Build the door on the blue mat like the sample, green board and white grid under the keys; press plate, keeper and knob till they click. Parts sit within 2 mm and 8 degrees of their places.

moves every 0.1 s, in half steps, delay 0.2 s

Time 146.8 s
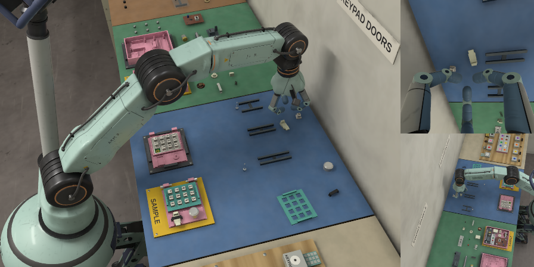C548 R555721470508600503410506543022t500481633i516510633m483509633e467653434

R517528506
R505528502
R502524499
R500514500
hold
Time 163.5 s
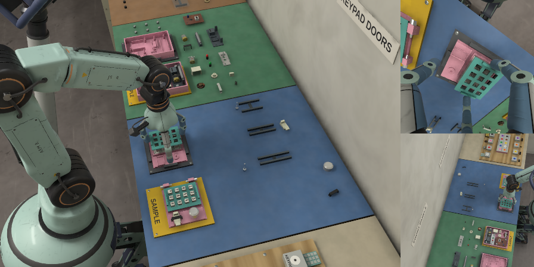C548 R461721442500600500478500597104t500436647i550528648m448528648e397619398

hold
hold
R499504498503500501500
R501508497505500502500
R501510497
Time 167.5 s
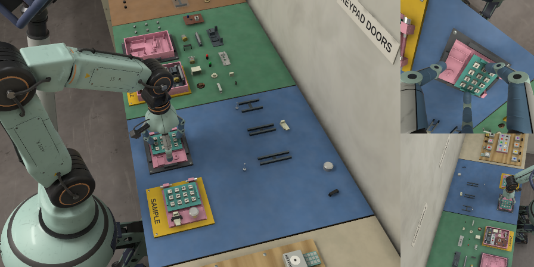C548 R461723442499600500478500598082t500448647i541524647m459524647e398619399

R501506502
R501508502
R500508500
R498512501
R498514501i501501500m499501500
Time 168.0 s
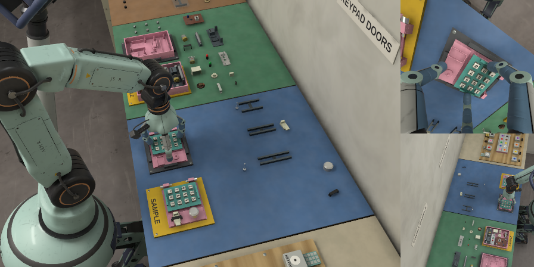C548 R461724442500600500478500598085t500449647i544525646m457525647e399619399

R500516500
R500518500i501502501
Rm499502501
Ri501503502
hold
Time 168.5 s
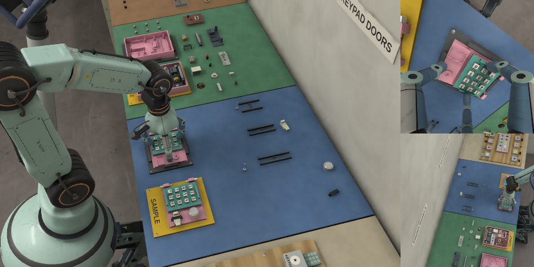C548 R461725442500600501478499598085t500449647i544524645m456524646e399619399

Rm498503502
Ri501503503
R500512500i501504503
R500508500m498504502
R500506500
R500502500i501504501m497504501
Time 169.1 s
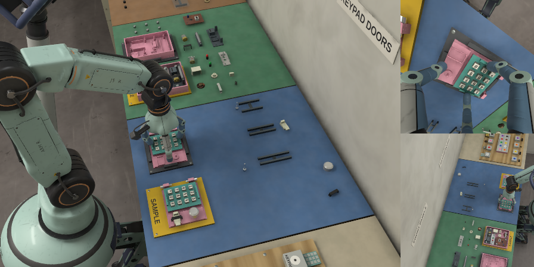C548 R461724442499600502478498597085t500449647i544524647m457525647e399619399

R500498500
R500494500i502503500
Ri501501500m500499499
Ri500498499m501498499
hold
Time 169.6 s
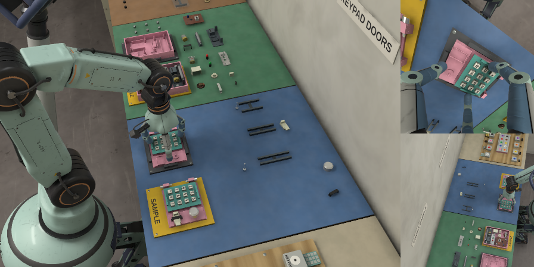C548 R461723442500600500478500598089t500449647i545528648m454528648e399619399

Rm501499499
R500498500t500506500i496497500m504497500
R500492500t500512494i490494495m510494495
R500486500t500512493i490494494m510494494
R500488500t500511490i490494490m511494490
R503492501t500512491i490494490m511493490
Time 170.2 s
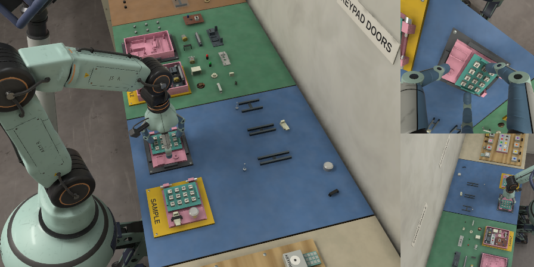C548 R461722442500600500478500598070t500458644i537522645m462522644e398619398

R516496505i490494492m510494492
R537498509500498500500i491495496m509495496
R567500518500496500500t500502499i492495499
R593500526500496500500t500502499i495497499m505497499
R609502531500496500500t500504499i496497499m504497500
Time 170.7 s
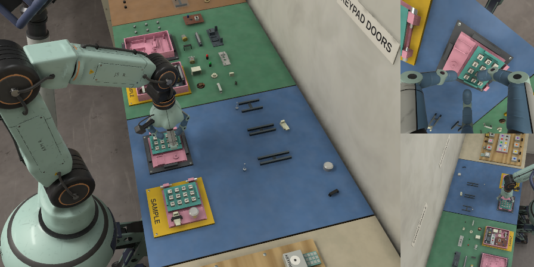C548 R467720444500600500477500597038t500472633i523513633m478513633e400619400

R619500532500494500500t500506500
R621500531499494498500t500504499i497498498m502499498
R621500533501494497500t500510495i487493492m512493492
R621500533501494497500t500502499i496498498m504498498
R621500533501494497500t500507496i490494494m511494494
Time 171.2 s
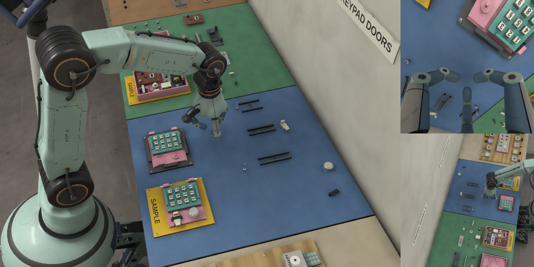C548 R497721452499600499472500596025t500478632i517509631m483510631e424622415

R624500534501494497500t500498503i507504505m494503505
R620500534501494497500
R619500532499496498500
R611502530499496498500t500498501
R590504525501496497500i501501500m499501500
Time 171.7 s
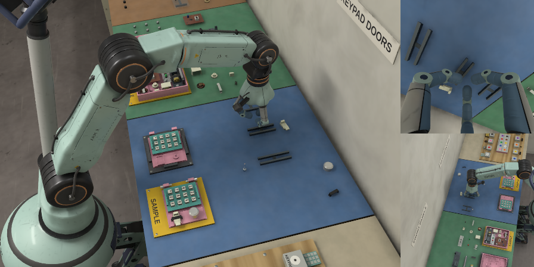C548 R530721461499600500467500594020t500481632i515509632m485508632e450636426

R566508520501496497500
R539516513
R516528505
R504528500
R502524499
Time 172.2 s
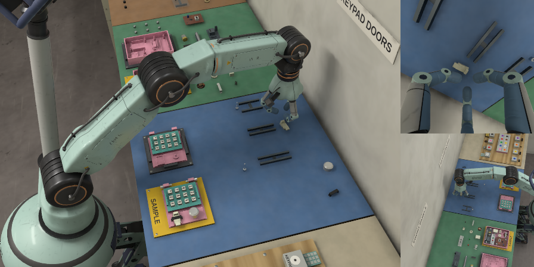C548 R549724466500600499465501594024t500480632i517510632m483510632e468655434

R500512500
hold
hold
hold
R500510500
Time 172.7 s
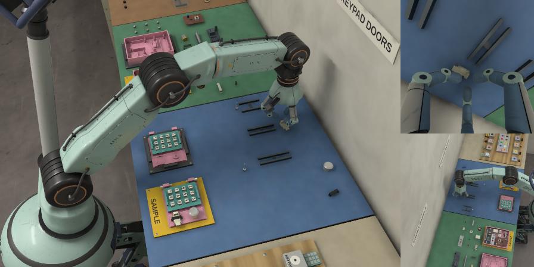C548 R549728465500600499465501594024t500480632i517510632m483510632e469656434

R500518500
R500518500500498500500
R500514500
R500508500
R500504500
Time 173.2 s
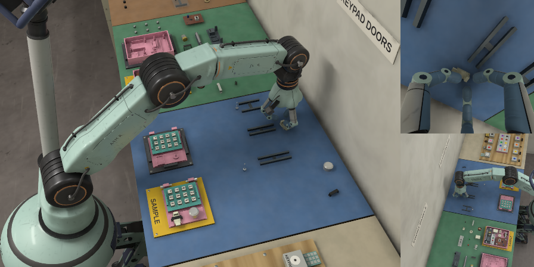C548 R549731466500600499464501593024t500480632i517510632m483510632e469656434

hold
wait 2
Rt500505500i496497500m504498500
hold
Rt500505500i496498500m504498500
Rt500504500i496498500m504497500
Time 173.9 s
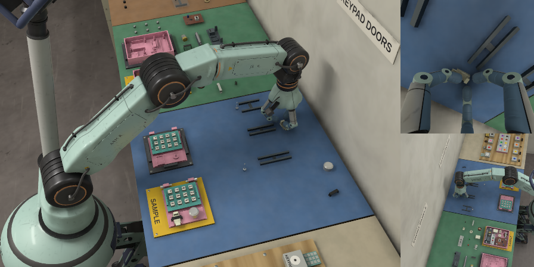C548 R549732466500600499464501593020t500482632i516509633m485509633e469656434

Rt500504500i496498500m504497500
Rt500504500i496497500m504497500
Rt500504500i496497500m505498500
Rt500504500i496498500m505498500
Rt500500499i499499499m501500499
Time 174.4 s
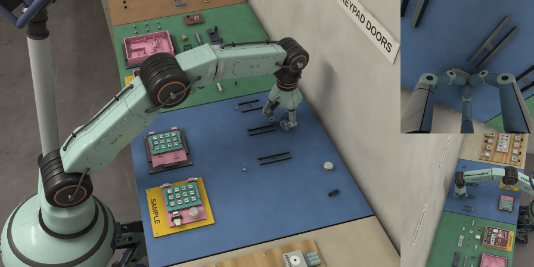C548 R549732466500600499464501593006t500489632i510505633m490505633e469656434

Rt500502497i496498496m504498496
Rt500504496i493496494m507496494
Rt500505496i492496494m508496494
R500496500
R500486500t500505497
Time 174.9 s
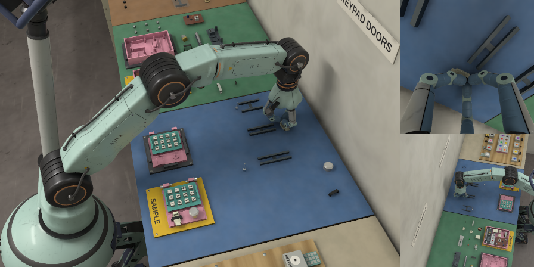C548 R549732466500600499464501593005t500489632i510505633m491505633e469656434

R500472500
R497462499
R485460494
R468464488500502500500
R441474480500504500500
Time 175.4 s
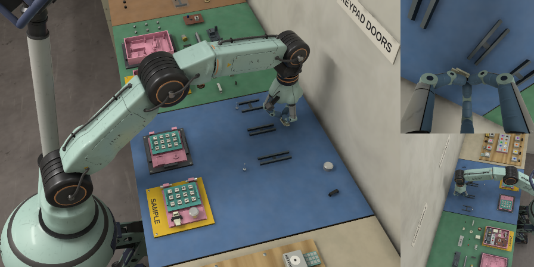C548 R548725465500600499464501593005t500489632i510505633m491505633e468655434

R411488472501504502500
R390496463501504502500
R381500459500506500500
R376500459498506501500
R376500459499506503500
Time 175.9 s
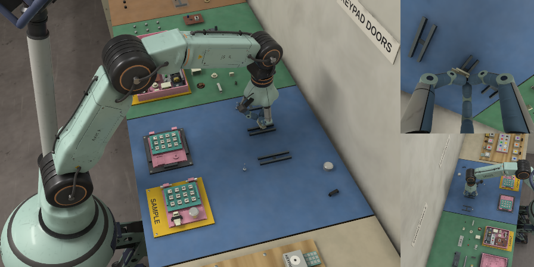C548 R527721458500600500467500594005t500489632i510505633m491505633e452637427

R378500458499506503500
R377500456499506503500
R375500457499506503500
R379500460499504503500
R379500460499504503500
